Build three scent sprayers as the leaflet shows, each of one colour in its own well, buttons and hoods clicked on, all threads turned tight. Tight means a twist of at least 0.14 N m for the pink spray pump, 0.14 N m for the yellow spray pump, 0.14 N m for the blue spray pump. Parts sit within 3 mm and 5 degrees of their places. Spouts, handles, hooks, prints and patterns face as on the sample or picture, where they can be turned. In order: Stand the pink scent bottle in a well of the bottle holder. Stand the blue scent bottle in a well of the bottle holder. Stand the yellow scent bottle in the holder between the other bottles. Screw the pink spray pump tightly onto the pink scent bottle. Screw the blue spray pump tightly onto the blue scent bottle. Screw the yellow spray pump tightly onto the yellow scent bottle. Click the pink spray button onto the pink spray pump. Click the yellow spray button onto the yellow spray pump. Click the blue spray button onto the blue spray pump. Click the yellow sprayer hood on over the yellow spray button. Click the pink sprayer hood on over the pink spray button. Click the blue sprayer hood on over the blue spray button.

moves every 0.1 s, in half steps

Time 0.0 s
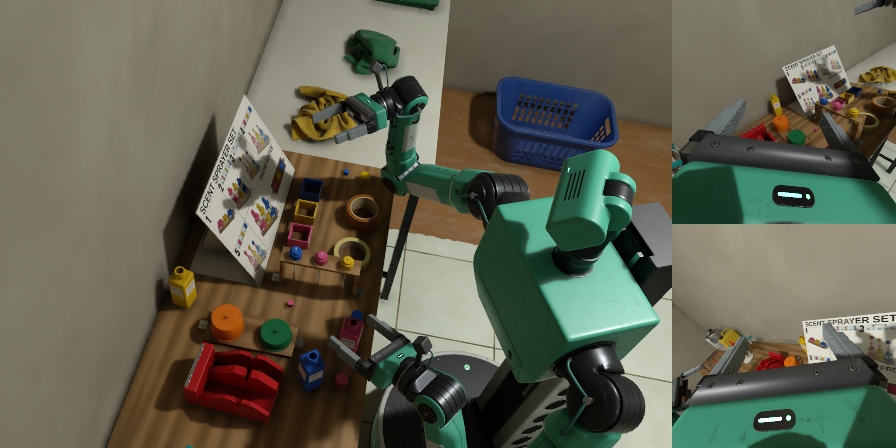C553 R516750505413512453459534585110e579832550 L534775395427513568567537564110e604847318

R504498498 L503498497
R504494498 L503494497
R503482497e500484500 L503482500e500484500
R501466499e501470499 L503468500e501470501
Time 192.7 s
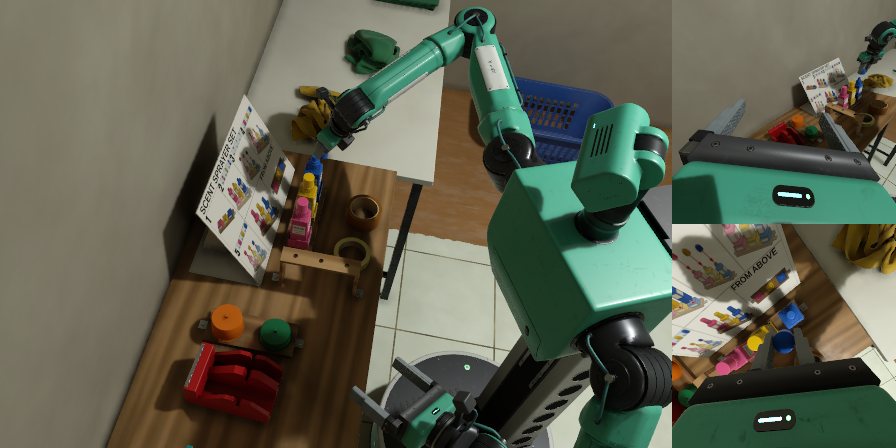C553 R519805541471593523562500578028e608732581 L542747359427512568567537565110e629816296

R509526517
R504510504
hold
hold
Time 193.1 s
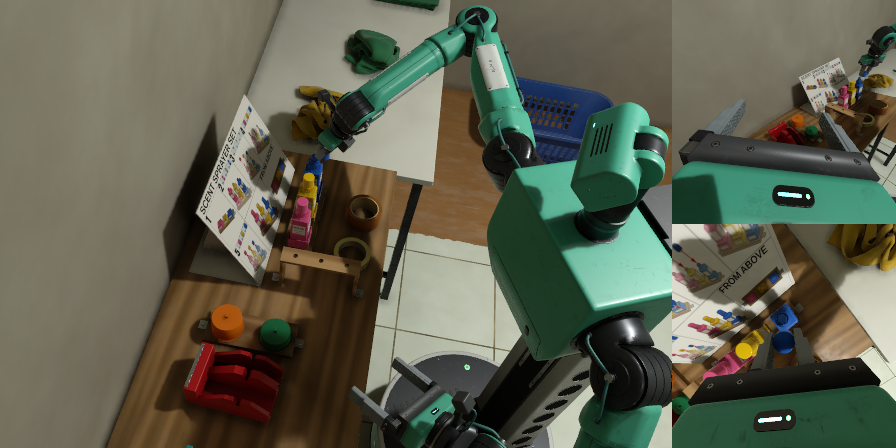C553 R520809544472593523563500577028e609732581 L541747359427513568567537565110e630816296

hold
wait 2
R503498497
R504496496
hold
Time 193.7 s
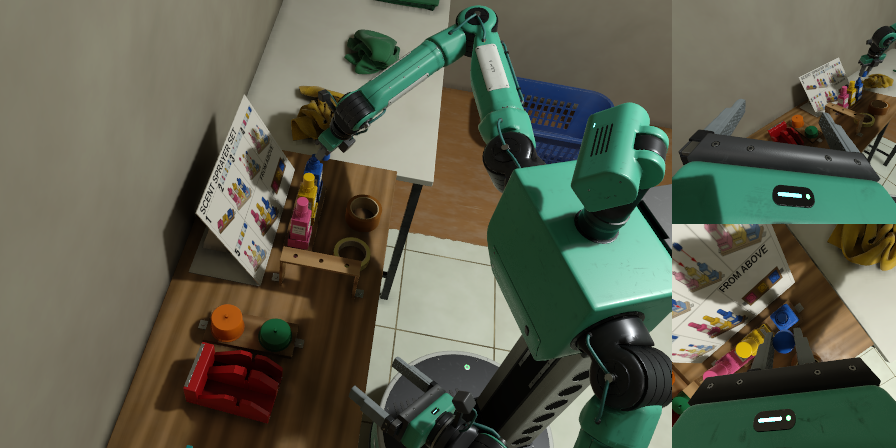C553 R520809543472593523563500577028e609732581 L541747359427513568567537565110e630816296

hold
hold
R489500509
R476504519
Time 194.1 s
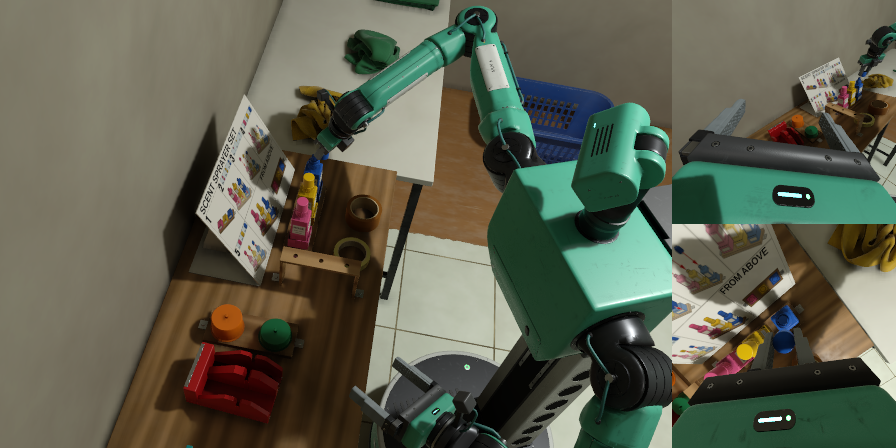C553 R519809544472593523563500577028e609732581 L541747358427512568567537565110e630816296

R471514525
R475522523
R486530512
R497532503
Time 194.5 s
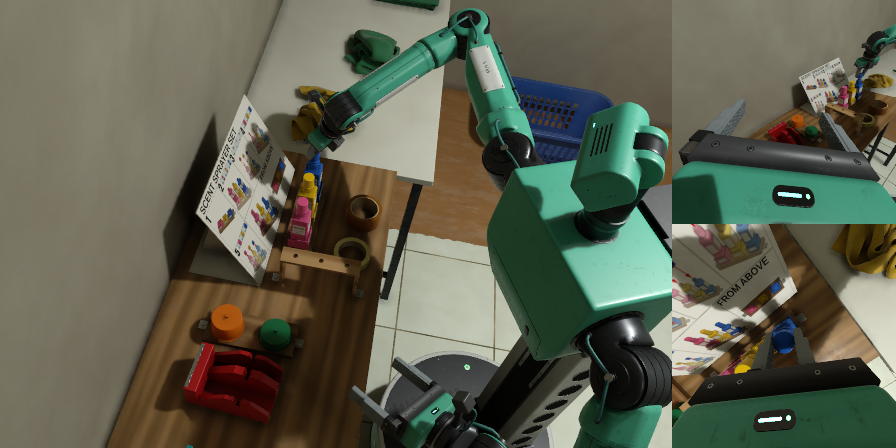C553 R514815548473593523563500577028e605734581 L541747359427513568567537565110e630816296

R503530500
R503526497
R503514497
hold
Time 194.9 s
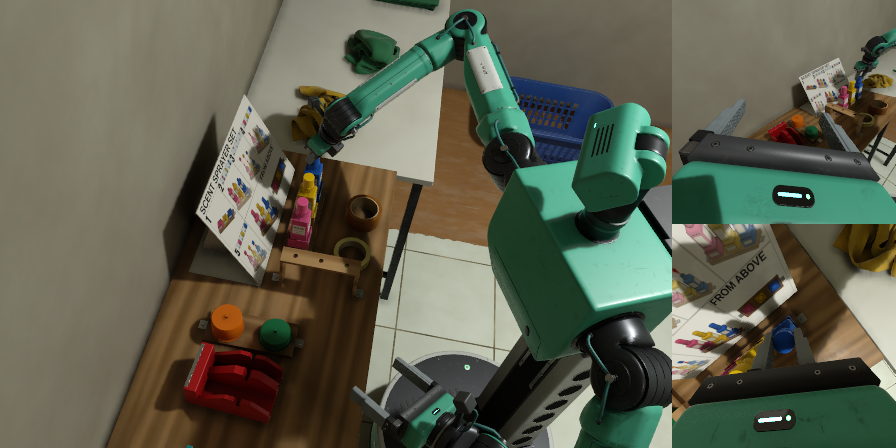C553 R514819549472593524563499577028e604735581 L542747358427512568567537565110e630816296

hold
R501502499500500500510
R501498499
R501484499
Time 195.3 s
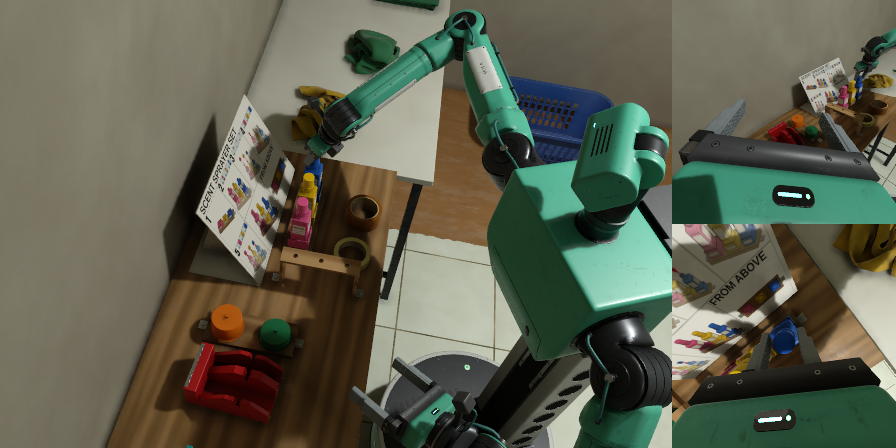C553 R514819548472593524564499577038e603735581 L541747359427513568567537565110e630816296

R503466500
R503460500
R501462501
R500476500
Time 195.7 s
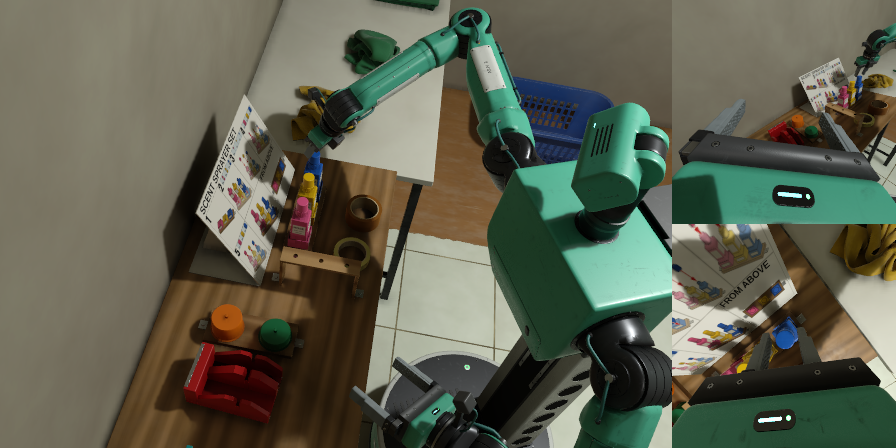C553 R514811549472593524564500577038e606733581 L541747358427512568567537565110e630816296

hold
hold
hold
R503498500500500500461
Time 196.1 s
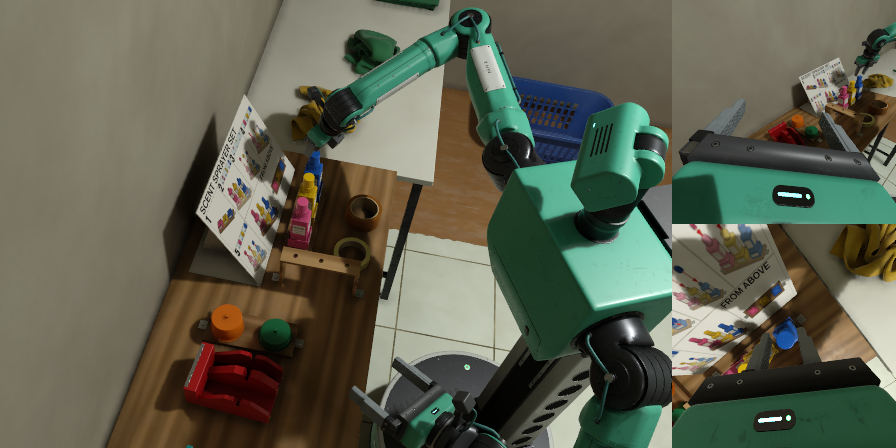C553 R514811549472593524563499577038e606733581 L541747359427513568567537565110e630816296

hold
hold
hold
R503500497
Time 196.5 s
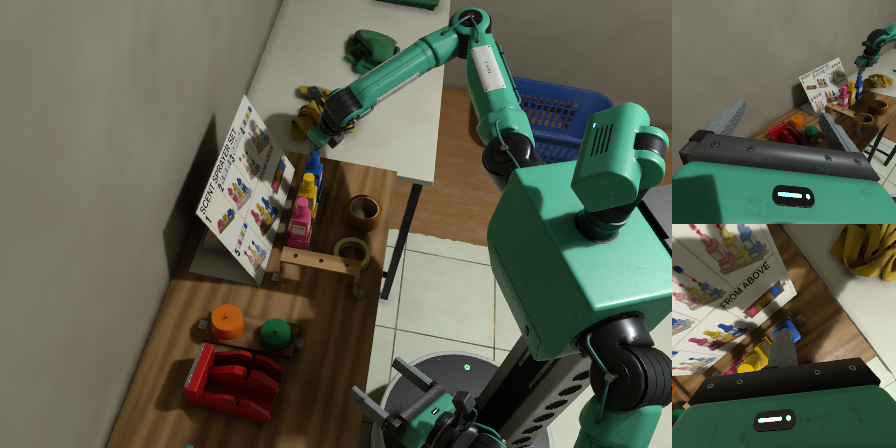C553 R514811549472593524564499577000e606733581 L541747359427513568567537565110e630816296

R503512497
R503524500
R501530501
R500540503
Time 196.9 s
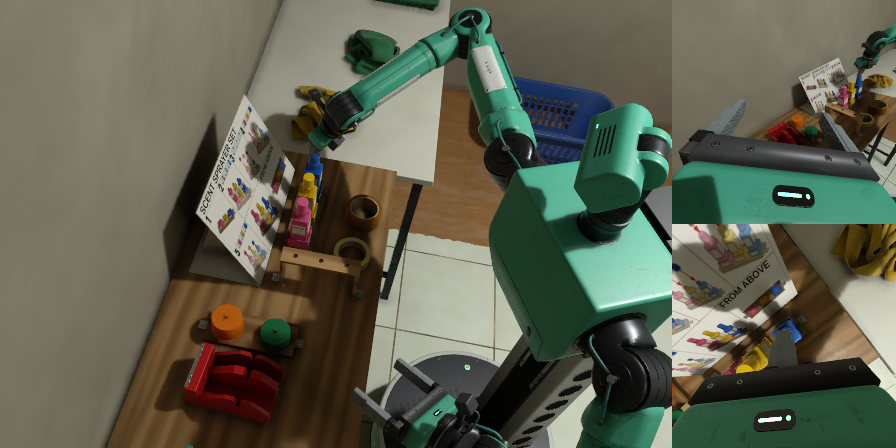C553 R514813549471593524564500577000e605733581 L542747358427512568566537565110e630816297

R500542503
R500540503
R500526503
R503512503
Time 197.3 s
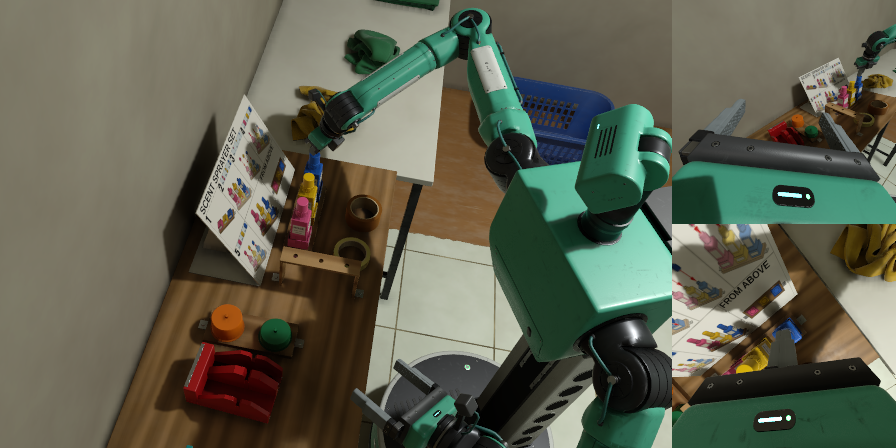C553 R514813549471593524564500577000e605734581 L542747358427512568567537565110e630816297

R504494501
R503478500
R503474500
hold
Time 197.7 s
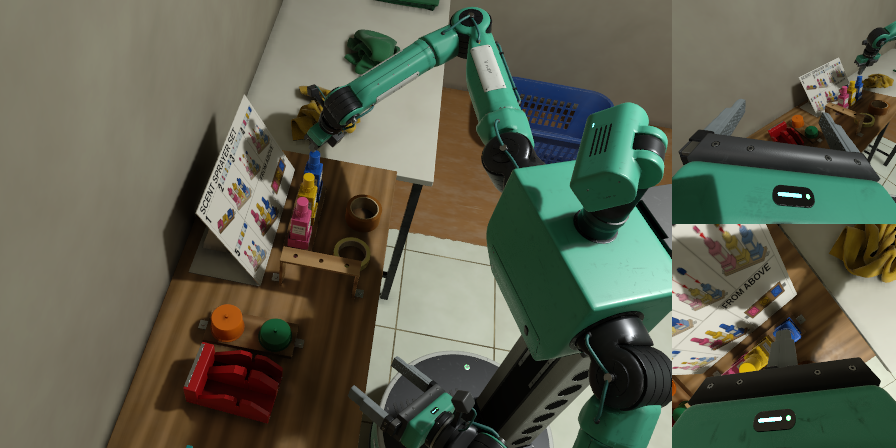C553 R514810549472593524564499577000e606733581 L541747359427513568567537565110e630816296

hold
hold
hold
hold
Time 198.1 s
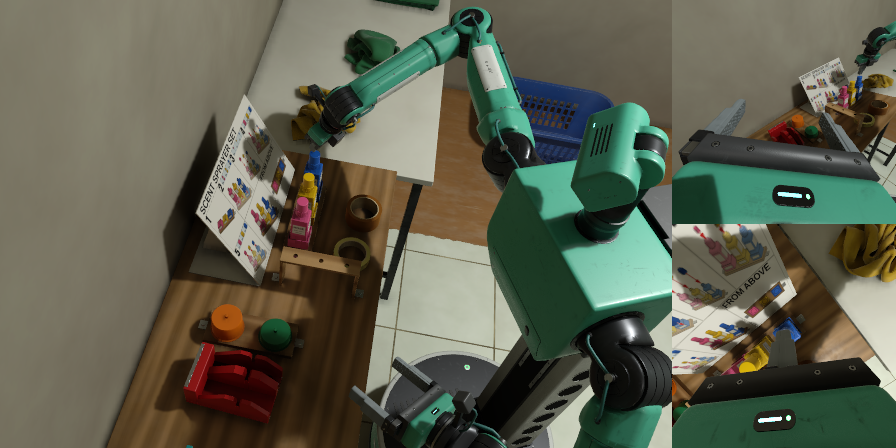C553 R514810549472593524564499577000e606733581 L541747359427513568567537565110e630816296

R517488491499500499540
R531478482497500497540
R544460470496500496540e524492501
R557446463494500492540e531494502
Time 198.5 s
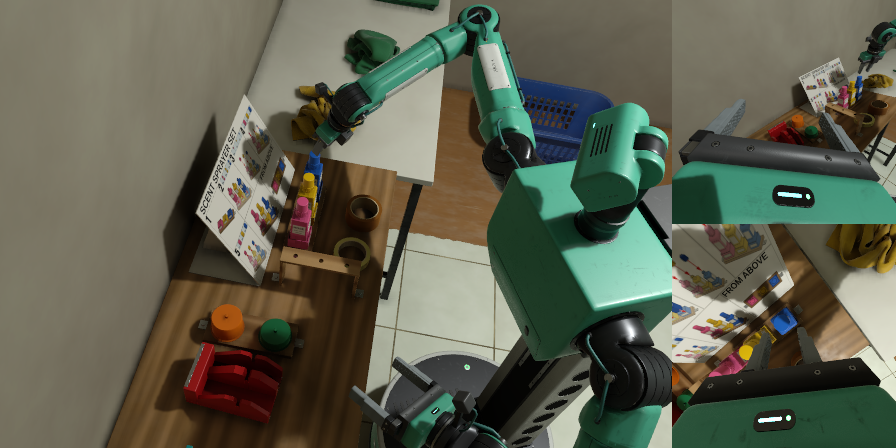C553 R521804544475594521564500577050e610731581 L541747359427512568567537565110e630816296

R567442458493500490530
R572450456493500490500
R575458453493500490500
R572466456493500493500
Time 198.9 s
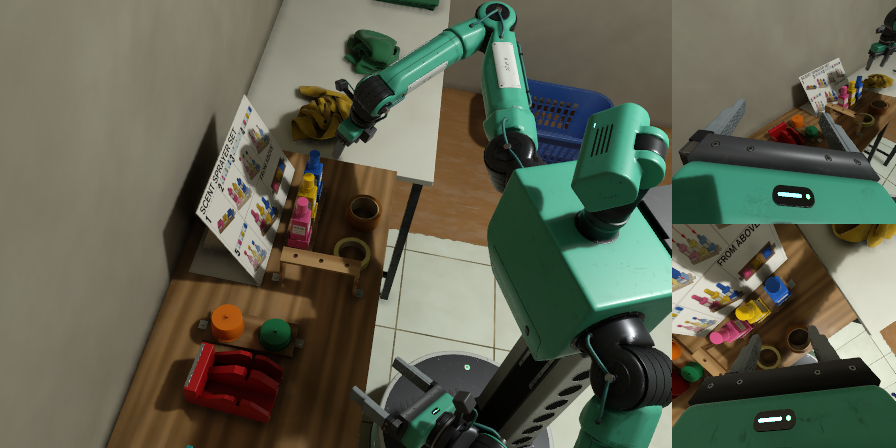C553 R535794535481597516564500577070e618728581 L541747358427512568567537565110e630816296

R558476464494500495500
R540486475497500494500
R521494487
R508498497499500499500
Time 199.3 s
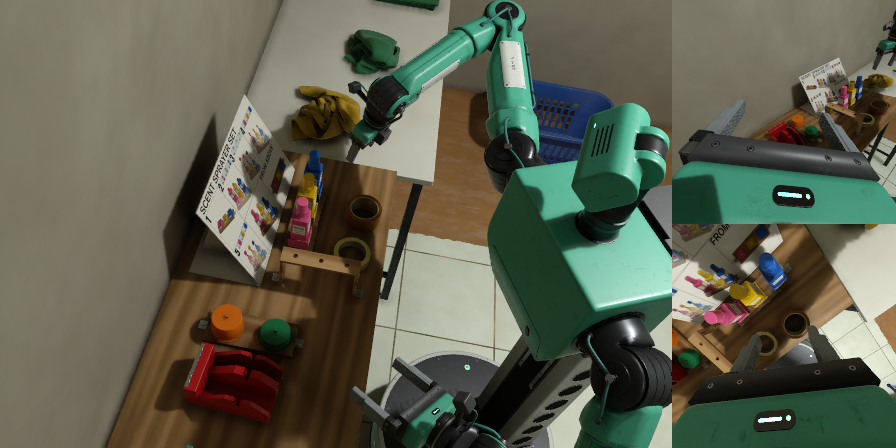C553 R542792530483598514564500577070e623726581 L541747358427512568567537565110e630816296

hold
hold
hold
R501498499
hold
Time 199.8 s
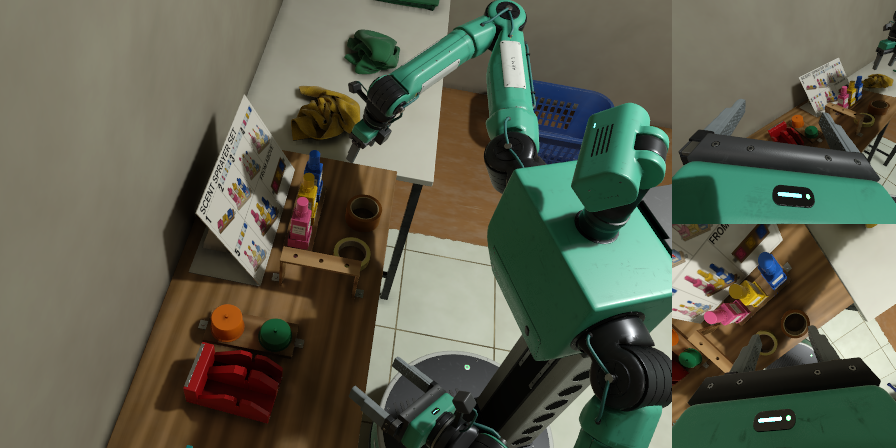C553 R542792530484598513564500577070e623726581 L541747358427512568567537565110e630816296

hold
hold
hold
hold
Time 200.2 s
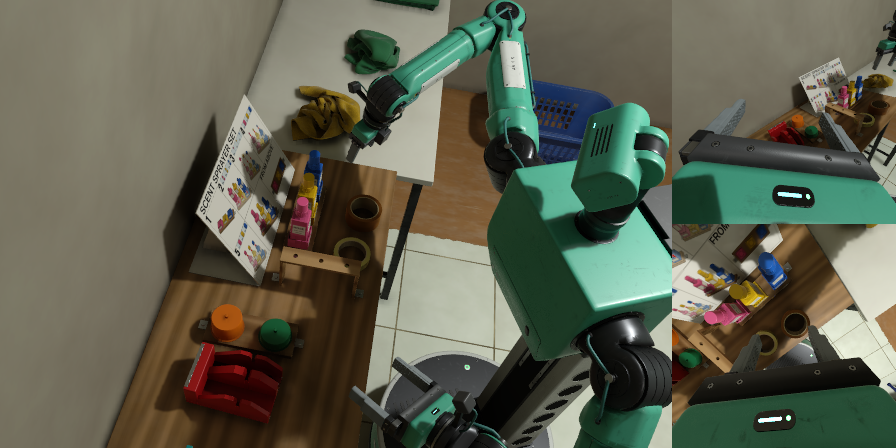C553 R542792530484598513564500577070e623726581 L541747358427512568567537565110e630816296

hold
hold
hold
hold
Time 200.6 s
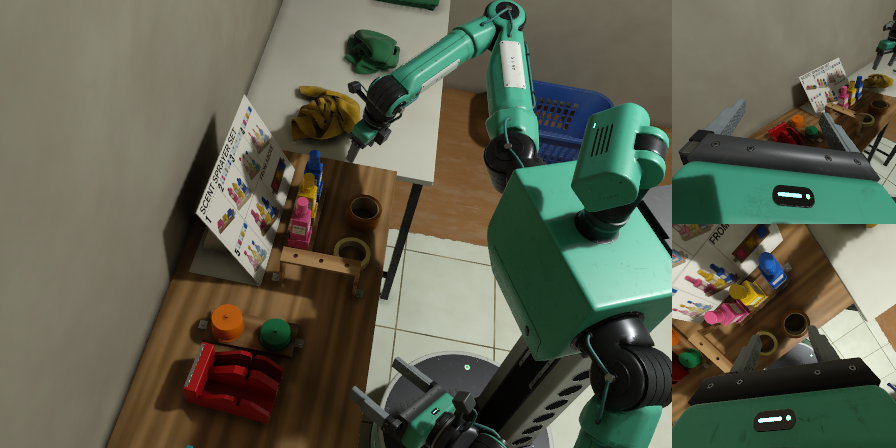C553 R542792530484598513564500577070e623726581 L541747358427512568567537565110e630816296

done
